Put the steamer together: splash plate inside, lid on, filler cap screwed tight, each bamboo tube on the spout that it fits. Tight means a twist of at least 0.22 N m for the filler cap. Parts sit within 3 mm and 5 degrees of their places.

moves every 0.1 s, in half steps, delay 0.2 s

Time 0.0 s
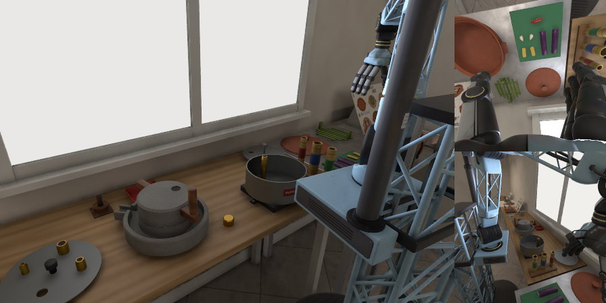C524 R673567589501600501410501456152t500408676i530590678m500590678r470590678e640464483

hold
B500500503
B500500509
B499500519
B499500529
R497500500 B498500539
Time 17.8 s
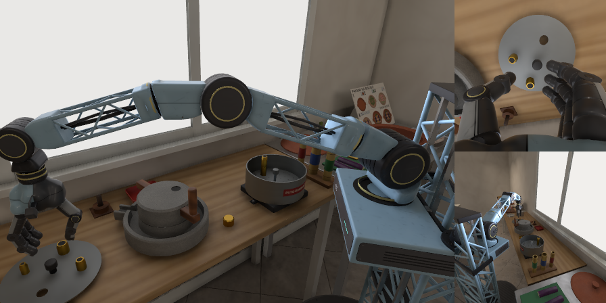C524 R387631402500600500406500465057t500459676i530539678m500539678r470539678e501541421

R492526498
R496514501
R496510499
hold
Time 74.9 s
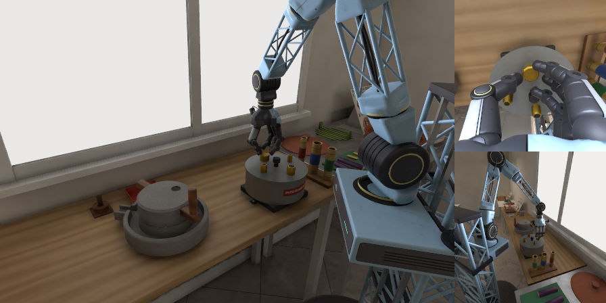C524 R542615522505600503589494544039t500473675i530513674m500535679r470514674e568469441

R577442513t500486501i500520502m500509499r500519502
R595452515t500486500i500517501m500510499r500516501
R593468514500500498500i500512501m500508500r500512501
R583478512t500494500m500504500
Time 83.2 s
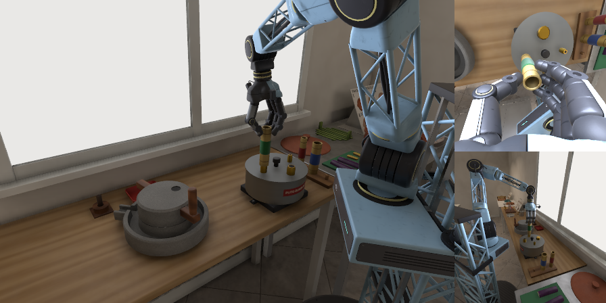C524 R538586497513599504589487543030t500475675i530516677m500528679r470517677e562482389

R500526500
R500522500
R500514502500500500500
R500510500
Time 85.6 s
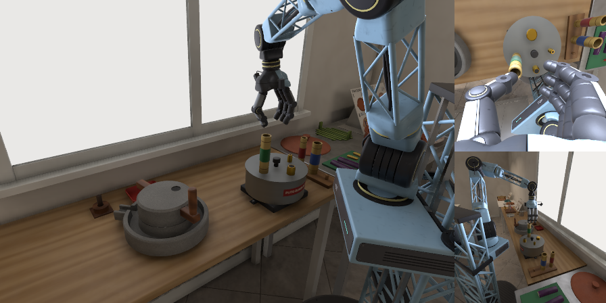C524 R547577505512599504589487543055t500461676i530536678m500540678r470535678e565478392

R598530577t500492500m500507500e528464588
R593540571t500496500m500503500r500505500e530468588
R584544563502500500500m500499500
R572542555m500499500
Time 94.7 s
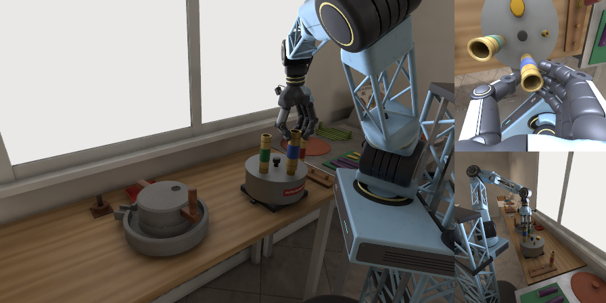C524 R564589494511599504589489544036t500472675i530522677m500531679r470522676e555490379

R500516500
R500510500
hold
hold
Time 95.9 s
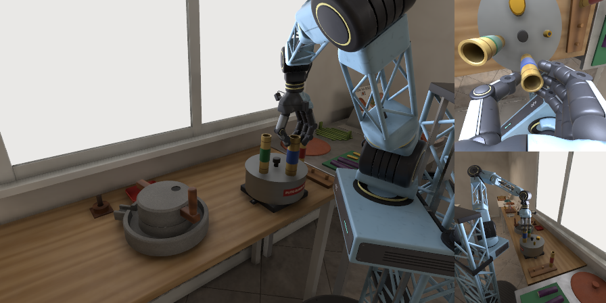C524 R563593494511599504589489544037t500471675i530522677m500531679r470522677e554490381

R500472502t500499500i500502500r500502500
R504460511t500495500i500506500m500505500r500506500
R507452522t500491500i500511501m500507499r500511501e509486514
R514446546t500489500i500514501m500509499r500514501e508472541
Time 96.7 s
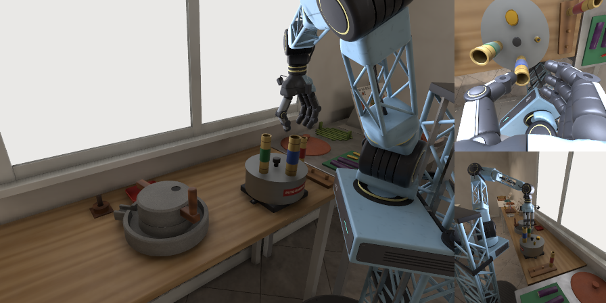C524 R566579503511599504589489544059t500460676i530537678m500542678r470537678e556486387

R539514592m500499500
R535524581e520468596
R531528572502500500500
R529530564
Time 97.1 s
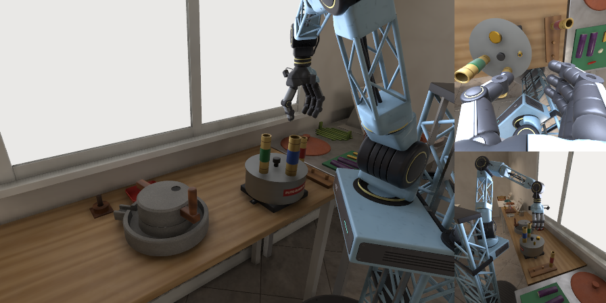C524 R575578523510599503589490544066t500455676i530543678m500544678r470543678e559476411

R526532559e531478574
R523532554502500500500e532480568
R524530550
R520528547
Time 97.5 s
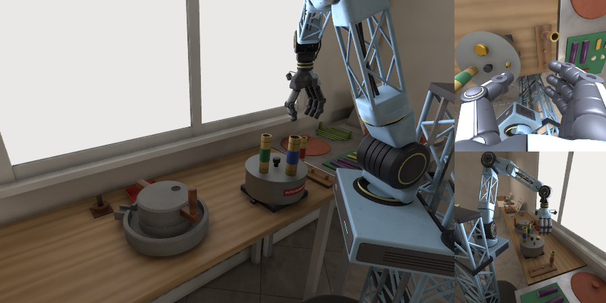C524 R581584537510599503589490544066t500454676i530543678m500544678r470543678e564471429

R517530545e476512554
R520534547502500500500e449528556
R520538549502500502500e429544560
R519540551e424552565
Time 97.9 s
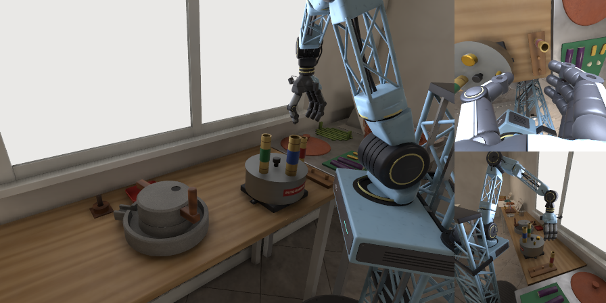C524 R586590548509600503589490544066t500454676i530543678m500544678r470543678e564471443

R522544550e438550566
R521554545e463538568
R515556534e483526558
R508542518e492514535
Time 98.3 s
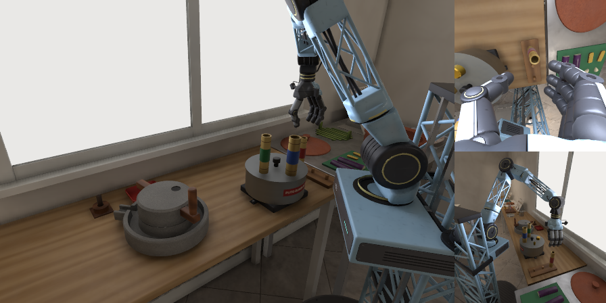C524 R590598558509600503589491544066t500454676i530543678m500544678r470543678e550481457

R503526505e497506516
R500514500e499502506
R500508500e500500502
hold
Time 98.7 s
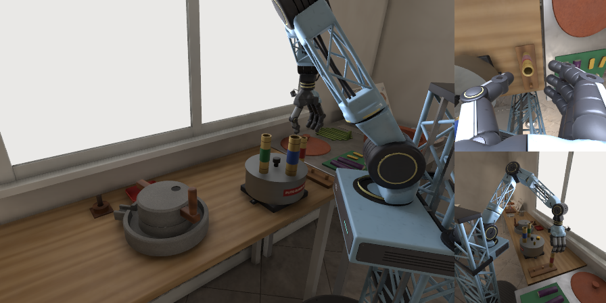C524 R593607563508600503589491544066t500454676i530543678m500544678r470543678e548485466

hold
R500500500
hold
hold
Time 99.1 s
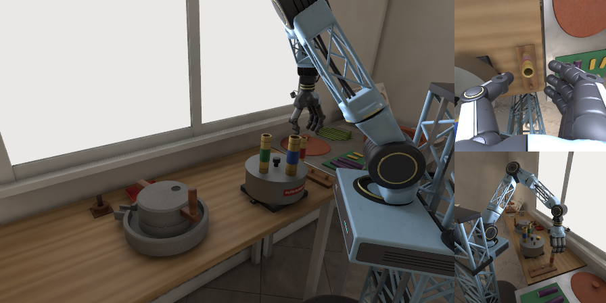C524 R593608563508600503589491544066t500454676i530543678m500544678r470543678e548485466

hold
R500514498t500503500i500497500m500497500r500497500
R501530496t500507500i500493500m500493500r500493500
R501546496t500510500i500490500m500490500r500490500
R500550498502500502500t500511500i500489500m500489500r500489500
R500542498t500512500i500488500m500489500r500488500
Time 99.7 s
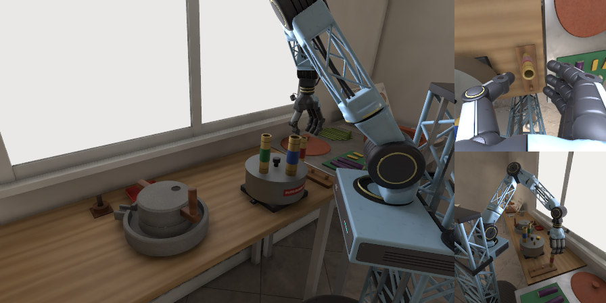C524 R593613563508600503589491544058t500458676i530539678m500540678r470539678e547486468

R502528498t500512500i500488500m500489500r500488500
R500514498t500512500i500488500m500488500r500488500
R500504500t500512500i500489500m500488500r500489500
Rt500505500i500494500m500495500r500494500
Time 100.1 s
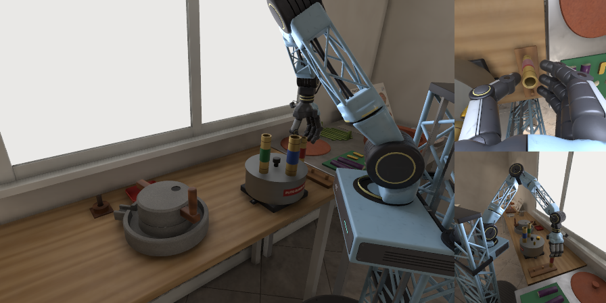C524 R593621562507600504589492544032t500471676i530525679m500526678r470525678e547487472

Rt500502499i500499499m500497499r500499499
Rt500504498i500499499m500495498r500500499
Rt500508496i500498498m500493497r500498498
Rt500510496i500497498m500492497
Ri500497499m500491497r500497499
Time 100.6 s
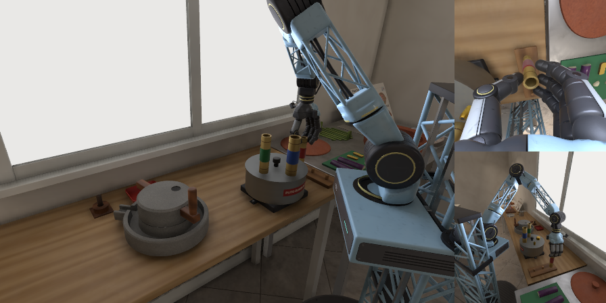C524 R593621562507600504589492544025t500475676i530517678m500524679r470518678e547488472

R500498500t500508498m500490497
R500488500
R500474500e497496485
R500460500e501492478
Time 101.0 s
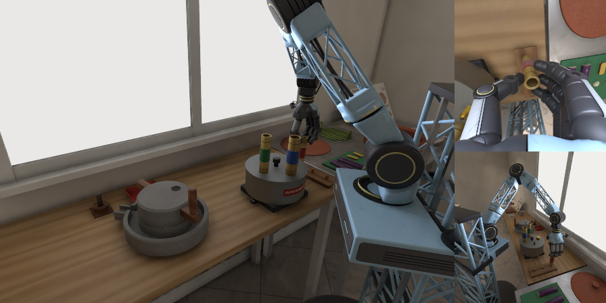C524 R593620562507600504589492544024t500477675i530514676m500525679r470515676e547488472

R498450500
R497434495
R494420489
R487410477500500498500
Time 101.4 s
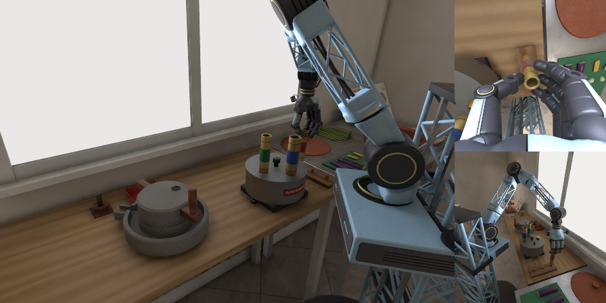C524 R593611562507600504589492544024t500477675i530514676m500525679r470514676e547486468

R480406469e509478422
R474412460498498498500e503484419
R471426455e478504424
R470438450498500498500e440532428
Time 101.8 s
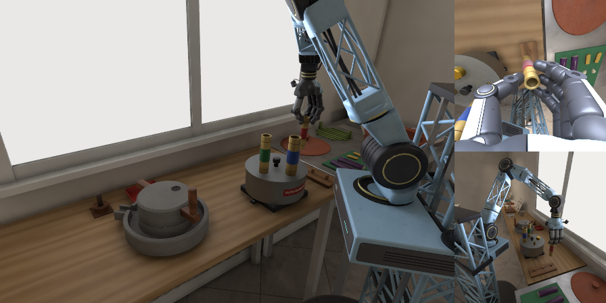C524 R590593557508600505589491544024t500477675i530514676m500525679r470514676e551479454

R463448443e429546423
R459458434498500498500e450536418
R459468427
R452482420498500498500
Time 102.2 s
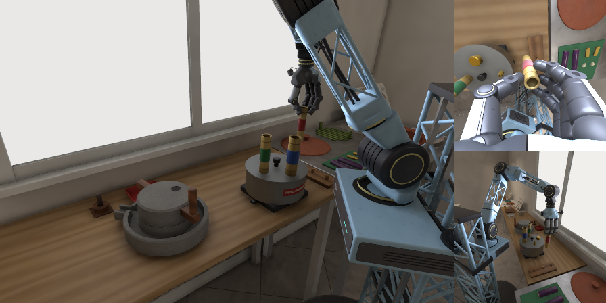C524 R583580546509599506589489544024t500477675i530514676m500525679r470514676e543484437

R447498415
R450514419e501518410
R462522432498500500500i500499500m500489497r500499500e506514428
R477522456e502512455
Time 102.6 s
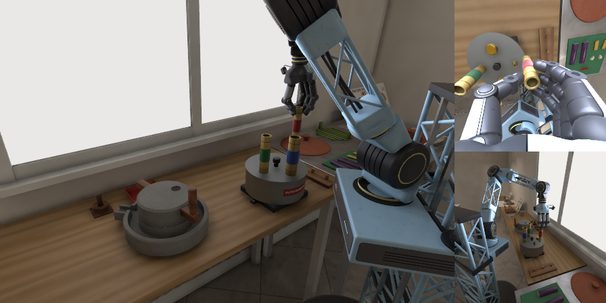C524 R573577530510599506589488544024t500477675i530514676m500525679r470514676e538489417

R485516476e496508479
R492512490
R495506495
R497504495
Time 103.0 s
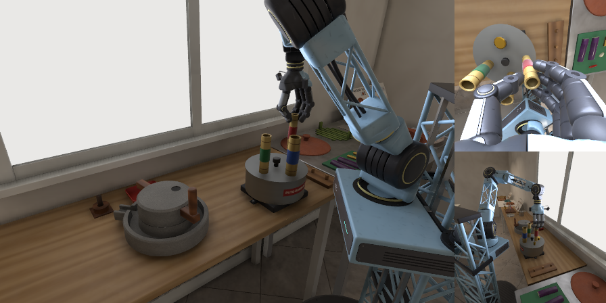C524 R568581521510599506589488544024t500477675i530513676m500525679r470513676e538492406

hold
hold
hold
hold
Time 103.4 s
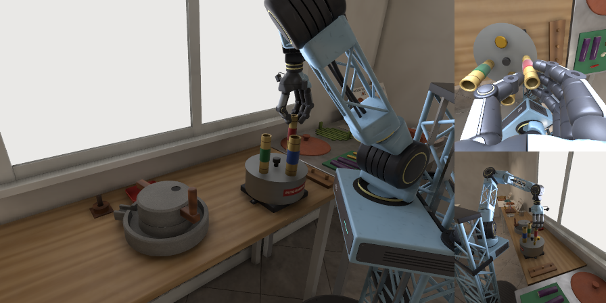C524 R567582521510599505589488545024t500477675i530513676m500525679r470513676e538492405

R501502496
R503508495m500488496
R504510493500500498500
R501512494
R500512498
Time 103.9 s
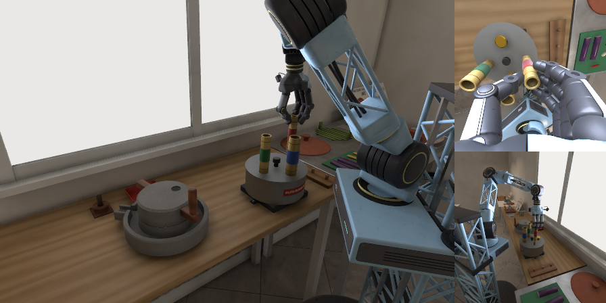C524 R567582520510599505589489545024t500477675i530513676m500525679r470513676e538492405

R500514500
R500516500
R500518500
R500522500
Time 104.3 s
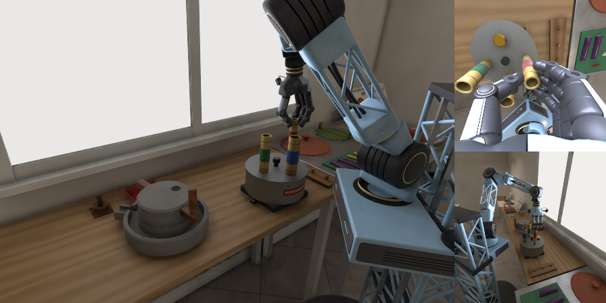C524 R568585519511599505589488545024t500477676i530513676m500525679r470513676e537493405

R502526500
R500526500
R500522500
R500516500
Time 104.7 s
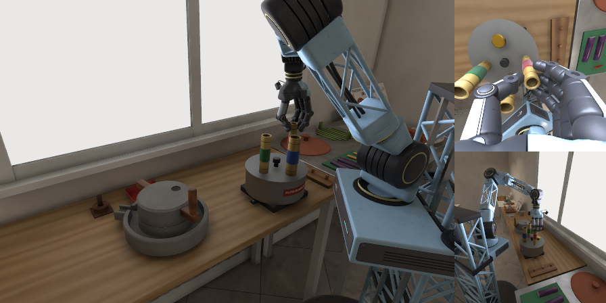C524 R568590519511599505589488545024t500477676i530513676m500525679r470513676e537493406

R500510500
hold
hold
hold
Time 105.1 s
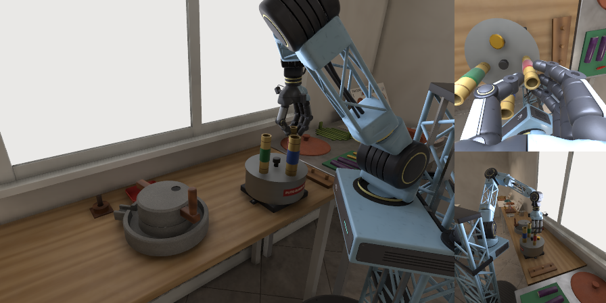C524 R568593519511599505589488545024t500477675i530513676m500525679r470513676e536493407

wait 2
Rt500504499m500494498
R502500500t500499500m500499500
Ri500501500m500501500r500501500
R500496500t500499500
R500486500t500499500i500502500m500501500r500502500
R500472498t500499500i500502500r500502500
R503460495498500502500t500495499i500506500m500504499r500506500
